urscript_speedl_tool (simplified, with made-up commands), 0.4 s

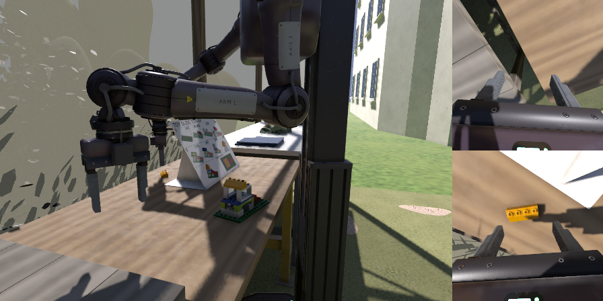R -295 290 1241, 1 100 -1, 23 -1 -97, 80. L -205 194 507, 0 100 -1, 79 1 61, 75. Base. Camera 1106, 0 19 98, 100 1 0

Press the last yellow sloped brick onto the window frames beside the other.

right: speedl(in_tool([0.020, -0.030, 0.038, -0.01, 0.00, -0.13]), a=5)
right: rq_move(70)
left: speedl(in_tool([0.001, -0.001, 0.000, 0.00, 0.00, 0.00]), a=5)
left: rq_move(82)
set_base([0.000, 0.000, 0.000])
